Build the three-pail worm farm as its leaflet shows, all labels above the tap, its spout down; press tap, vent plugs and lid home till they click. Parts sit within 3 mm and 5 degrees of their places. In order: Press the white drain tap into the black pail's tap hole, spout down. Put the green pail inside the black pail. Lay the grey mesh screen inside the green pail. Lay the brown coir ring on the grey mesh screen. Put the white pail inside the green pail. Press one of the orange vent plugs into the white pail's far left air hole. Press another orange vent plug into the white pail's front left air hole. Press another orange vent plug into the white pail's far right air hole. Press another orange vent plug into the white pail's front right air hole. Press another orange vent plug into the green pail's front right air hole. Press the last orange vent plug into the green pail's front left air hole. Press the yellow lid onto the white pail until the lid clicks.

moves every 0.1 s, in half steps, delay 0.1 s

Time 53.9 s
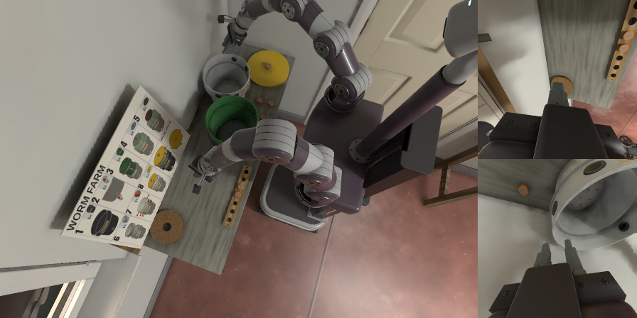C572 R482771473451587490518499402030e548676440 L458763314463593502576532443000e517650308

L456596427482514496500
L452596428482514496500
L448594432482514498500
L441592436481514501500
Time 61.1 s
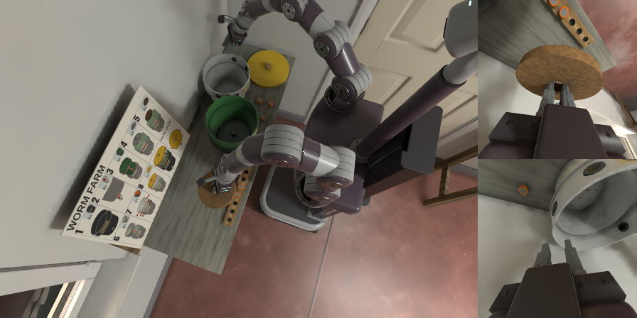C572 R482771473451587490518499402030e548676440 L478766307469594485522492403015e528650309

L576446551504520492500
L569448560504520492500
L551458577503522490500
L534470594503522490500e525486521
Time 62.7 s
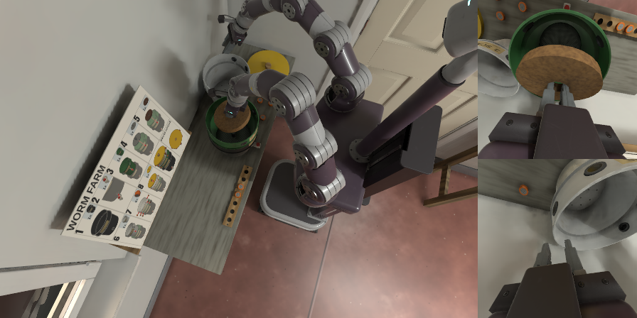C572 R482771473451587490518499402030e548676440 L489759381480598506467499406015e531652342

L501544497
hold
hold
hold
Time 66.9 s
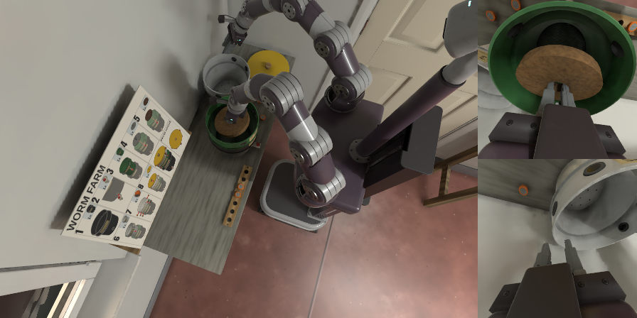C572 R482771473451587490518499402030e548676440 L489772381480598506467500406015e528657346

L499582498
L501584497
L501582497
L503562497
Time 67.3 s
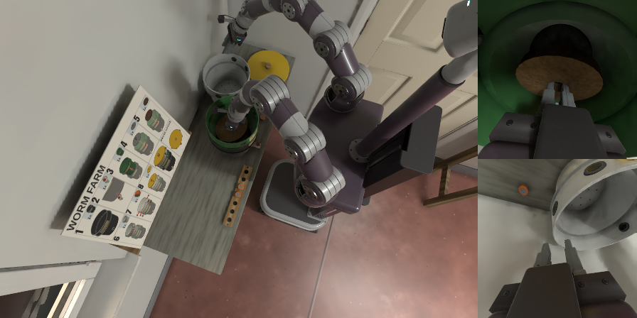C572 R482771473451587490518499402030e548676440 L488793381480598506467499406015e521674354

L501540497
L502528499
L501522497
L501510497
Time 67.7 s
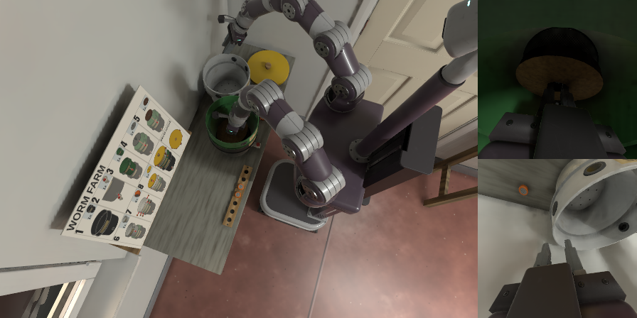C572 R482771473451587490518499402030e548676440 L488801381480598507467500406015e519680355

hold
hold
hold
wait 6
L503500497502500499492
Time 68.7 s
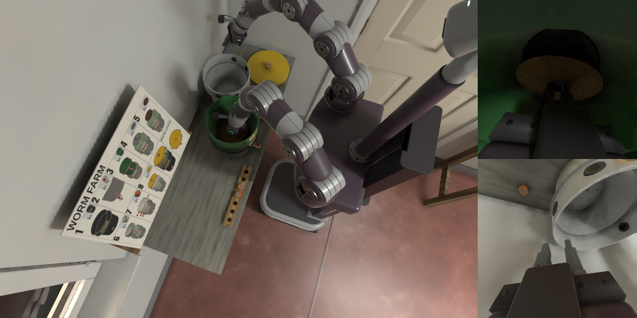C572 R482771473451587490518499402030e548676440 L488801381480598507467500406015e519680355

hold
L501498497
hold
hold
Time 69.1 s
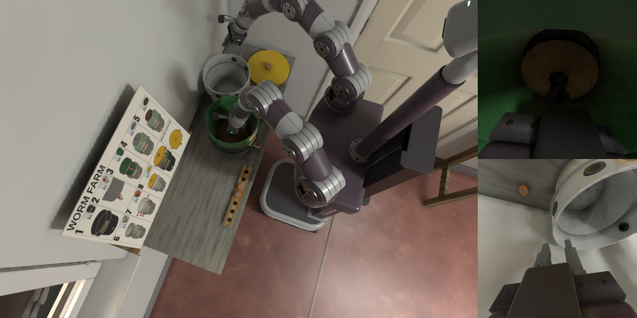C572 R482771473451587490518499402030e548676440 L488801381480598507467500406004e519680355

L501496497
L501490497
hold
L503496497
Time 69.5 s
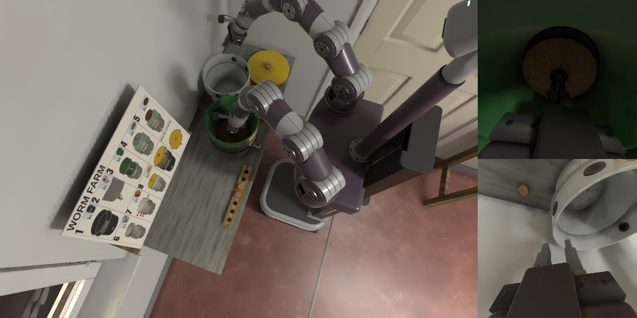C572 R482771473451587490518499402030e548676440 L488800381480598507467501406004e519679355

hold
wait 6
L503498497500500500539
hold
hold
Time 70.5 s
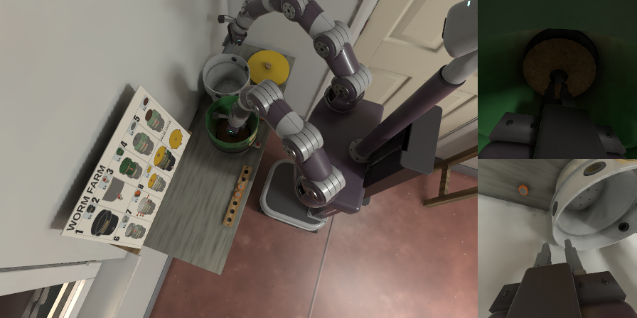C572 R482771473451587490518499402030e548676440 L489800381480598507467500406028e519679355

hold
L501502496
L499516496
L499528496
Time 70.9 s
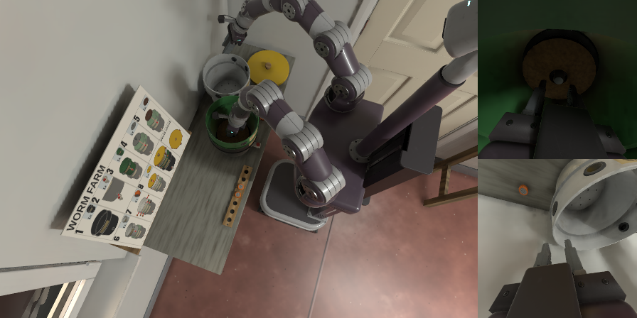C572 R482771473451587490518499402030e548676440 L489800381480598507467500406043e519679355

L499526496499500503500
L501518496
L506508494
L510502492
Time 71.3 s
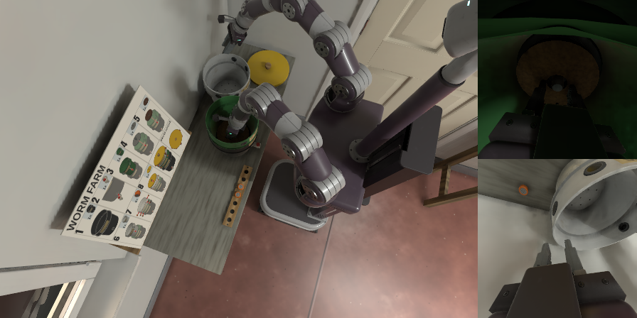C572 R482771473451587490518499402030e548676440 L488805380479598506467499406043e519685355

L508502493
hold
hold
L502502495
L504502492
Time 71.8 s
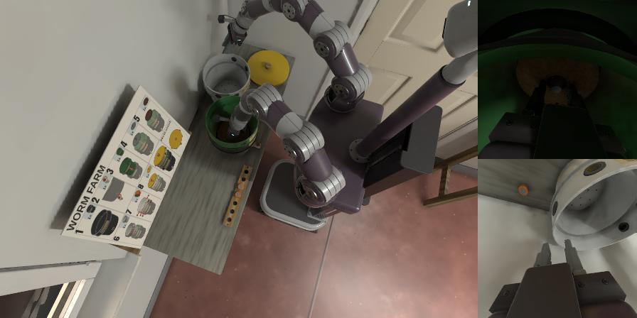C572 R482771473451587490518499402030e548676440 L489805380479598507467499406043e520685355

hold
hold
hold
R510498503520484491500 L503450497
R518498508541468483500 L503400497
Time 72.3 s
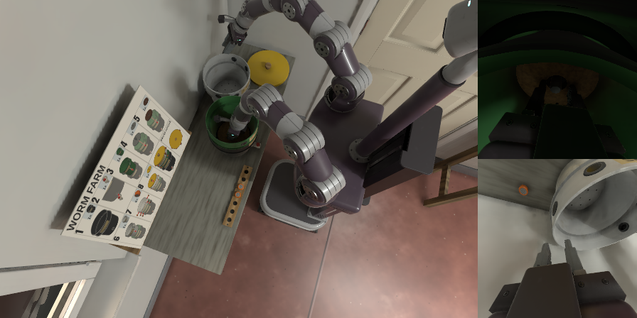C572 R482771474452588491520501402030e548675439 L490805379480598506467499406043e520681354

R518494508546462481500 L502380495
R515492512547462483500 L504380494
R511492513547458483500 L505380496
R507492514545456484500 L502382493
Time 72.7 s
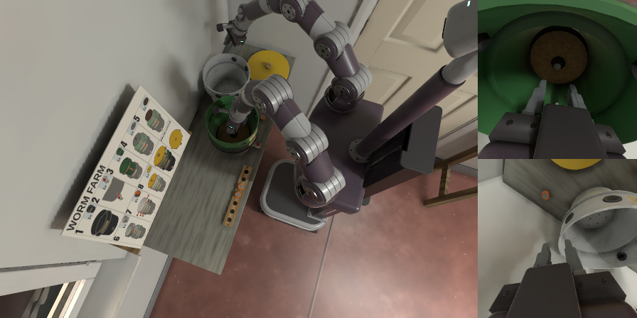C572 R486770477464593511548529417030e546671434 L489778379479597507467500406043e527659347

R505496513544454486500 L492390473501492502500
R503498509544450486500 L482398451501484504500
R499500504542446487500 L472406429503478508500
R496502499538444488500 L465416417504472511500
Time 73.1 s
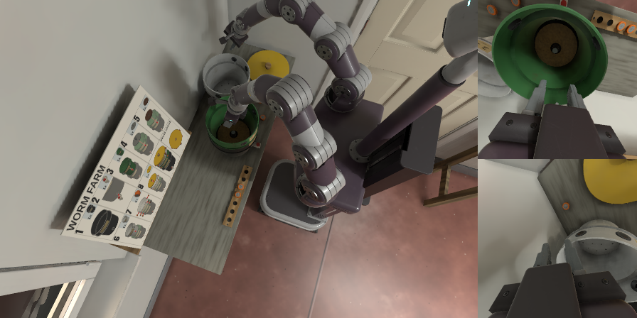C572 R486770480467590527574543448030e545670431 L487757374477597507472500404043e532648337

R490504497535442490500 L463422411504470511500
R486504497533440492500 L462424407502470512500
R482502496530440495500 L461430406505470513500
R478500493526440497500 L460434402505470513500
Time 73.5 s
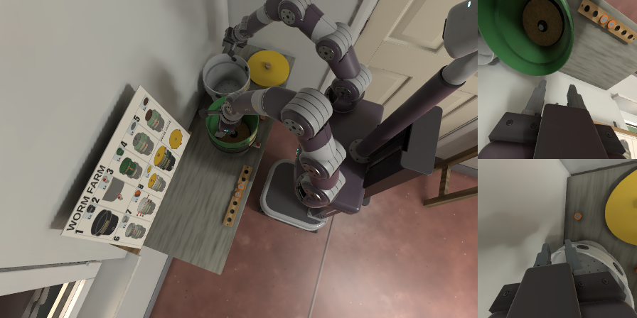C572 R484772480458584535590544504030e545672431 L478738353466594504496503400043e541637318

R477500489525438497500 L456444397505470515500
R477500489523438498500 L455456393507470514500
R478500487523438498500 L453468387507470514500
R481498483520438497500 L452476386507470514500
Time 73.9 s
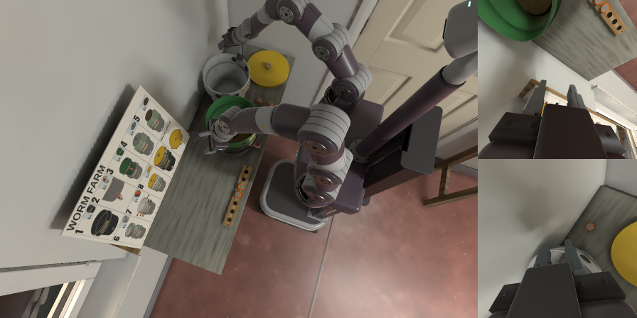C572 R478772478445579527577536553030e544673434 L469728331456590501517510402043e546634308

R484494485520438497500 L454482385510472516500
R486496484520438497500 L457486392510474516500
R489496483519436495500 L475490430503484509500
R496494482519438493500 L492492473
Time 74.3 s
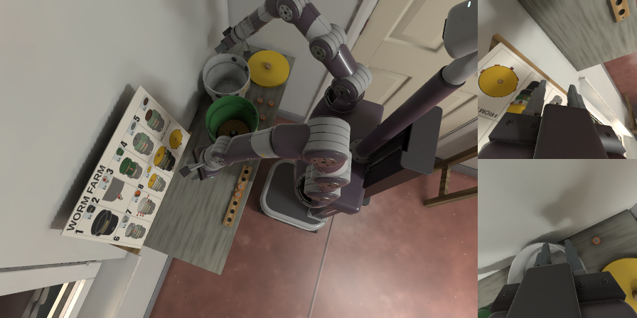C572 R474771475438577511543522587030e545675438 L459725309448585499534520408043e545634303

R501492485518440491500
R507492485519438487500
R515492488520440484500
R519492495519446482500
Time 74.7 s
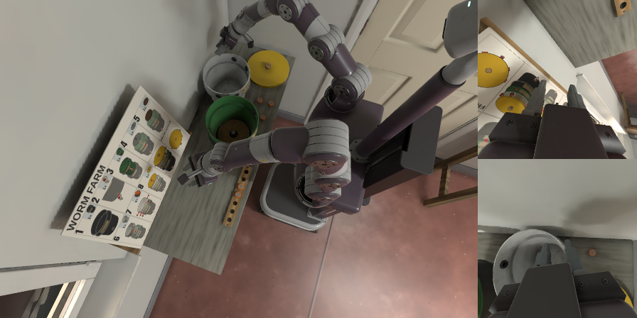C572 R474770472442581496505508600030e545676439 L459725308447585498535519408043e545634303

R514496497511468490500
R506498498503488497500
hold
hold
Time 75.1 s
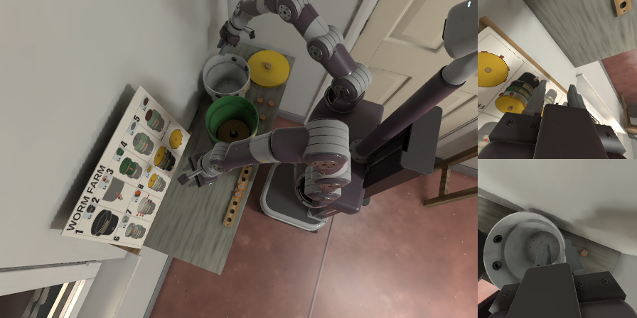C572 R476770472451587490479500598030e545677440 L459725307447585498535519408043e545634303

R488524509500502500500
R477550519
R481562513
R491560503
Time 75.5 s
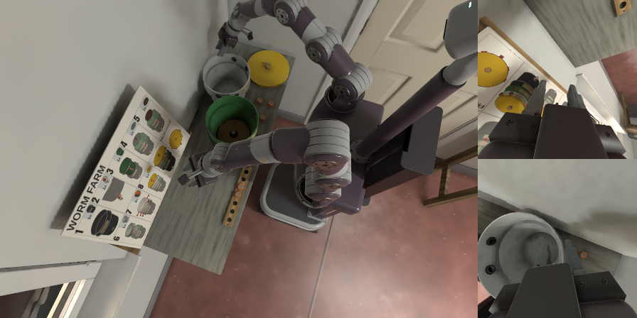C572 R473775474451587489479500598030e543684442 L459725307447585498535519408043e545634303

R497556499
R501550497
R501528497
hold
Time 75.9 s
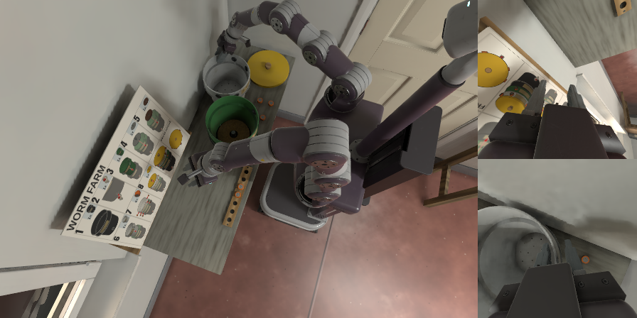C572 R472789474451587489479501598030e540695444 L459725307447585498535519408043e545634303

hold
hold
R502498499500500500470
hold
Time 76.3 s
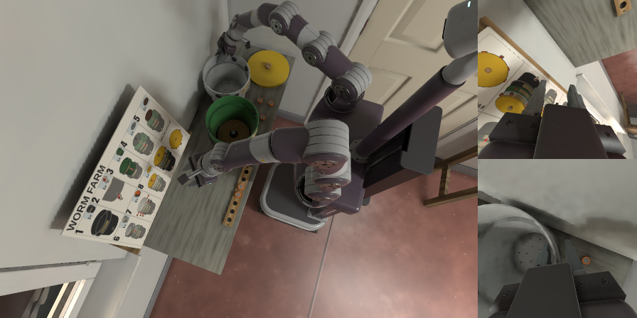C572 R472789474451587490479500598030e540695444 L459725307447585498535519408043e545634303

hold
hold
hold
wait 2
R512456493
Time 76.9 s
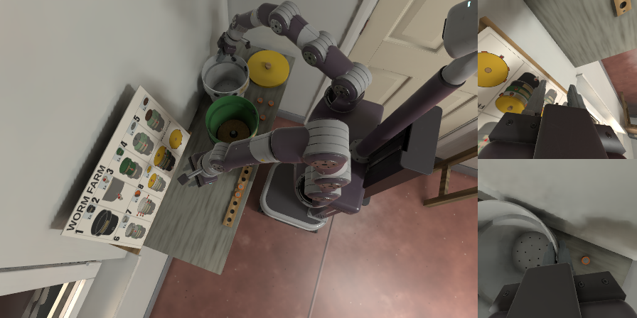C572 R472790475451587490479499598009e540695444 L459725307447585498535519408043e545634303

R529420487
R556426478
R579448467
R593460462497500499500
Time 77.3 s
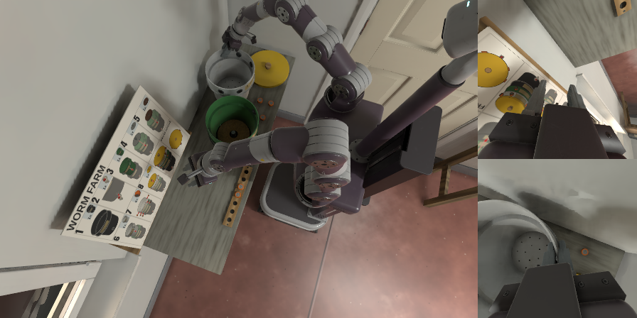C572 R480777472451586491480499598009e544681442 L459725307447585498535519408043e546634303

R595464463497500499500
R589460463
R583450464
R567434467497500499500
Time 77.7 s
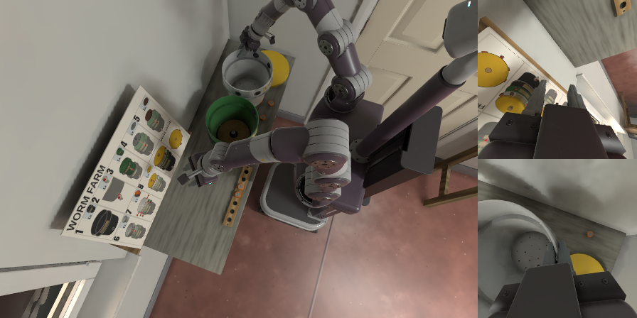C572 R500768464451587491480499598009e555665438 L459725307447585498535519408043e545634303

R550418469
R531406474
R512402481
R501398485
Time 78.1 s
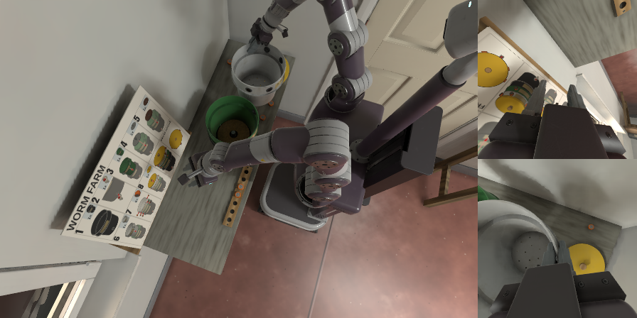C572 R509750459451587491480499598009e566650429 L459725307447585498535519408043e545634303

R496398484
R495398481
R490404472
R478424451
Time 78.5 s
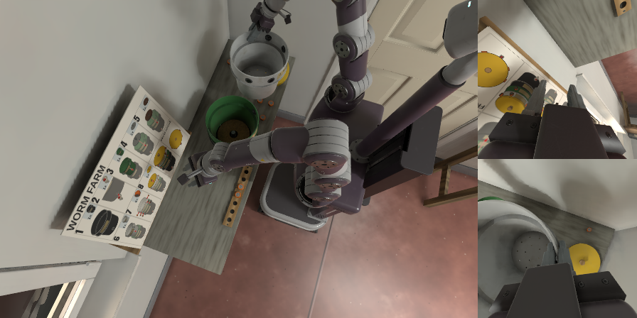C572 R508728455451587491480499598009e573640418 L459725307447585498535519408043e545634303

R465452428
R457478416497500499500
R455494412
R454500408497498499500
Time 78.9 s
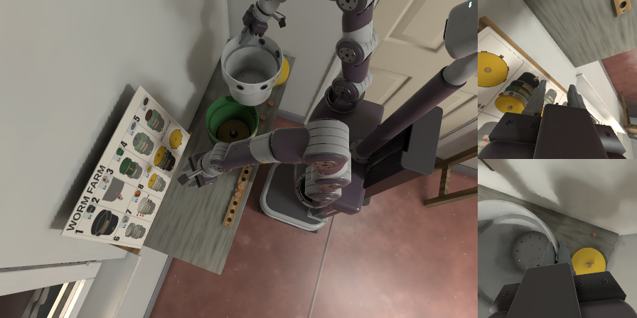C572 R498720437451587492481499598009e575636406 L458725307447585498535519408043e545634303

R456500408
R456500409
R457500411
R455500412
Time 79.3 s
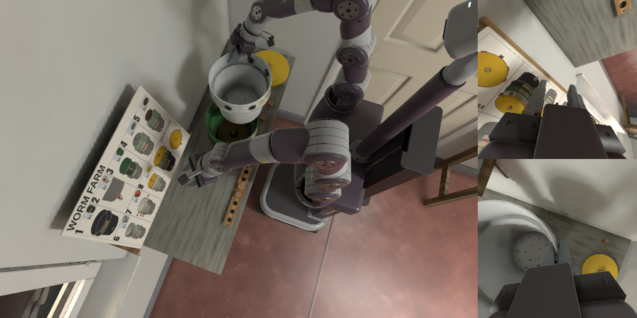C572 R487721417451587491481499598009e572636400 L459725307447585498535519408043e545634303

R457500418
R475500448500498500500
hold
hold
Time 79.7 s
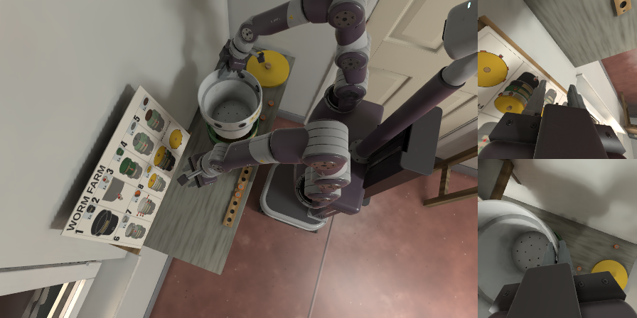C572 R481722405451587492480498598009e568637396 L458725307447585498535519408043e545634303

hold
R502496499497500499500
hold
R499508503498498501500
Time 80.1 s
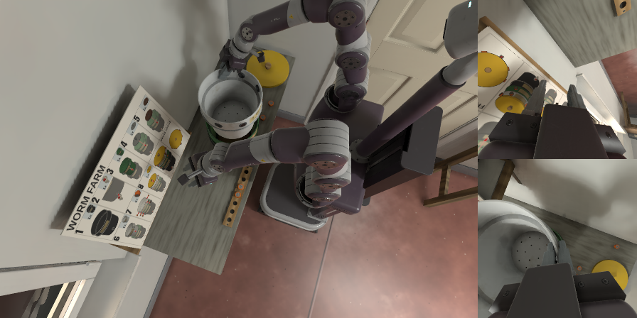C572 R481721405451587491480499598009e568637396 L459725307447585498535519408043e545634303

R492526507498492501500
R491544510500490500500
R496562506
R500570500499498503500
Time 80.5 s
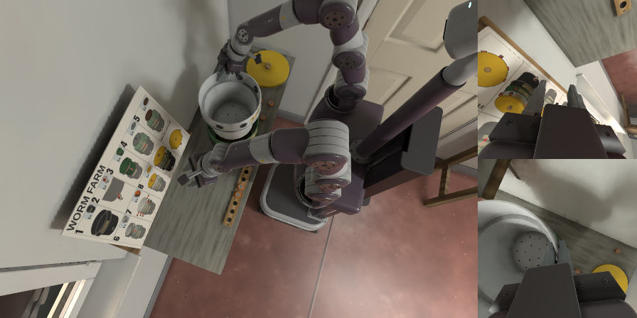C572 R479730407451587489475498597009e563639398 L458725307447585498535519408043e545634303

R505574496
R505574496e452528513
R503576497e450534514
R504568501e458534513
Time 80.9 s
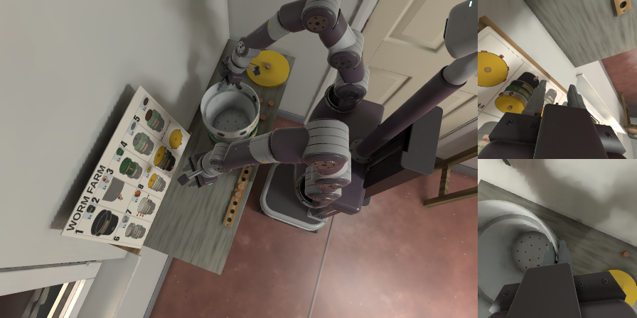C572 R478749406451587489475498597009e552646401 L459724307447585498535519408043e545633303

R506548500e472526510
R506530500
R506524498498500501500
R506518498
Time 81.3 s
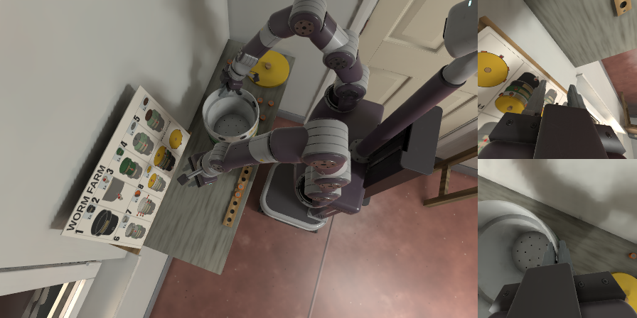C572 R479757407451587489474498597009e547650403 L458725307447585498535519408043e545633303

hold
hold
hold
hold
R504498501
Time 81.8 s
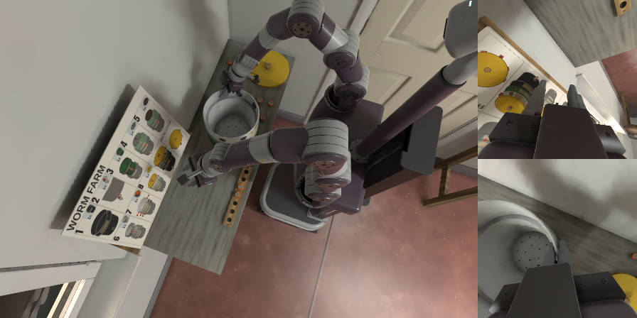C572 R479759407451587489474498597009e546652403 L458725307447585498535519408043e545633303

R505498502
hold
hold
hold
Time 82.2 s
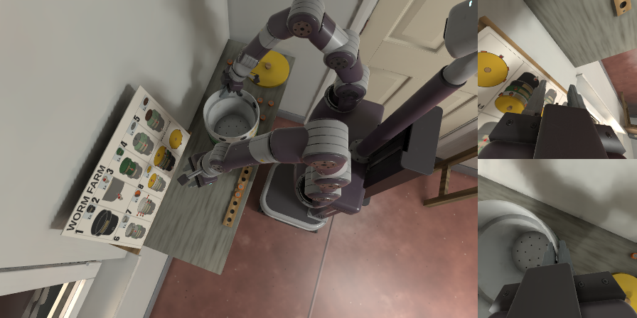C572 R479759407451587489474498597009e546652403 L458725307447585498535519408043e545633303

hold
R504498501
hold
hold
R504498501
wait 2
R504498499 L509518501515478501503
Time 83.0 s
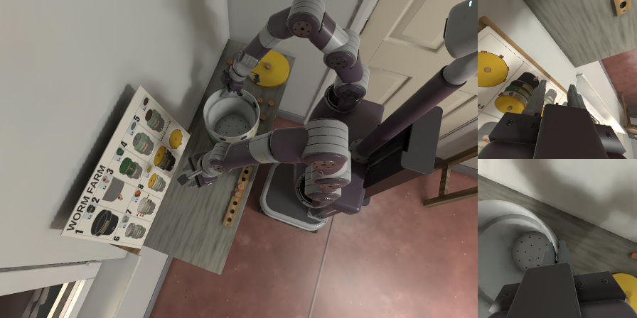C572 R479759407451587489474498597009e547652403 L458725307447585498535519408043e545633303

L513540502528458501500
L516546503533454498495
L518546502535454498500
L520544501533452498500
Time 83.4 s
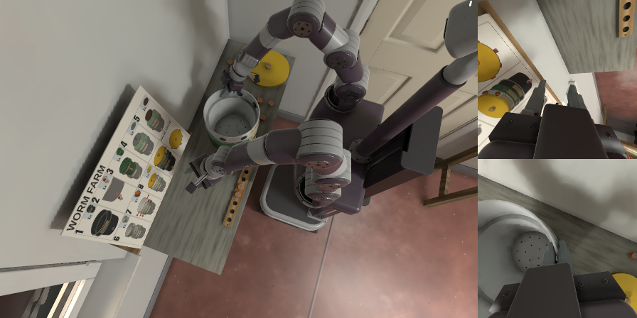C572 R479759407451587489474498597009e547652403 L461733308448585500560536428041e541635303

L520542503533454497500
L521542505535454496500
L520544503537452495500
L520546503536452493500
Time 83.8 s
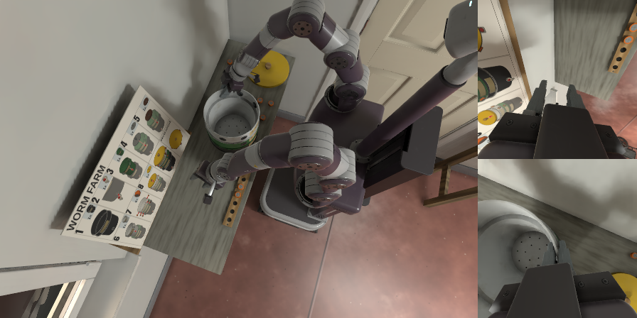C572 R480759407451587489474498597009e547652403 L465743308449586504580549466041e537639303

L520544503538452493500
L520542501538452493500
L520542501537452491500
L522544503538450488500
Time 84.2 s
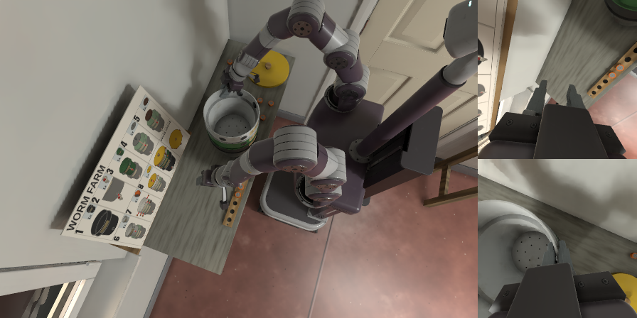C572 R479759407451587489474498597009e547652403 L469753309452587509587547512041e528641302

L522542503540448488500
L522542503539448486500
L522540501539446484500
L520540501539446484500
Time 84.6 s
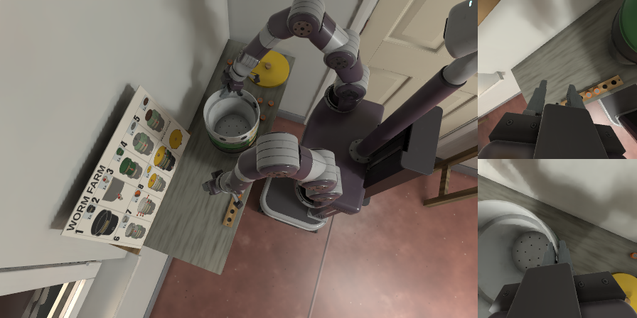C572 R479759407451587489474498597009e547652403 L473763309456588517577528558041e519646300

L522540503540446481500
L522538503539446479500
L522538501537444480500
L524538502537442478500
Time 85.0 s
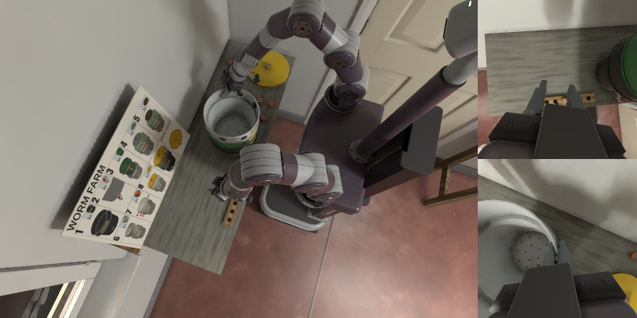C572 R479759407451587489474498597009e547652403 L477771310459588524551500586041e513651297

L524536502536444476500
L524536502536446476500
L522536503536444476500
L522536503535444474500
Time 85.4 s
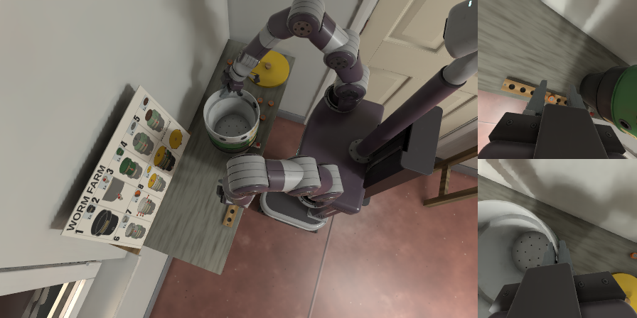C572 R479759407451587489474498597009e547652403 L482780310463587531507469595041e505660293

L524536502535446472500
L524536502534446471500
L522534503534446471500
L524536502533444469500
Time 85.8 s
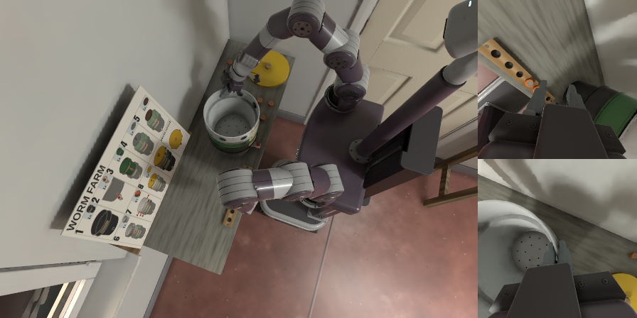C572 R479759407451587489474498597009e547652403 L487790311466585540455448573041e498672285

L524534502533446469500
L524534502531448468500
L525534504530448466500
L525534504532446465500
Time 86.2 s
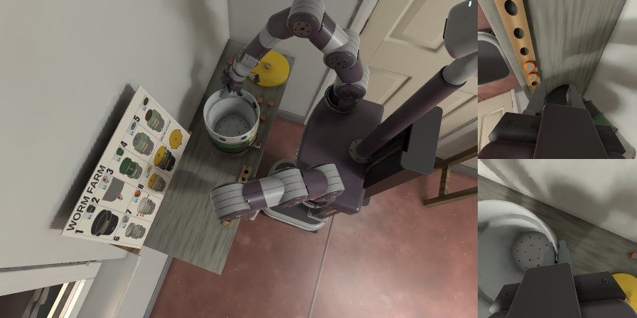C572 R479759407451587489474498597009e547652403 L492798312469583547419451533041e494684279

L524534502530446466500
L524534502529446464500
L527536503529448462500
L527534505528448460500
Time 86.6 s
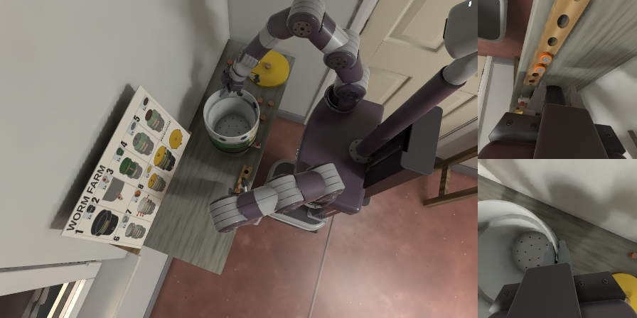C572 R479759407451587489474498597009e547652403 L497806313471579554404475486041e493696272

L525530504527452463500
L516518503515472477500
L507504502504490494500
L503498501500498500500
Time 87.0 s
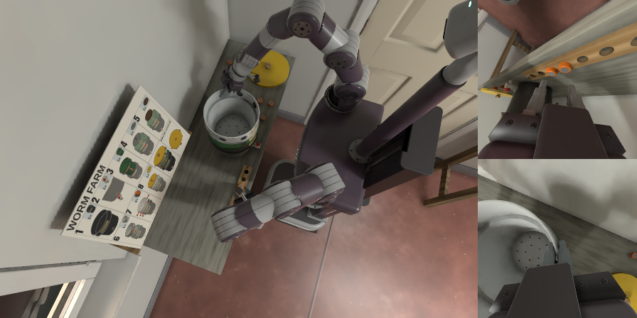C572 R479759407451587489474498597009e547652403 L500811313472577558410500457041e493703269

L503498501
L504500505
L507510525
L508520546500502500500
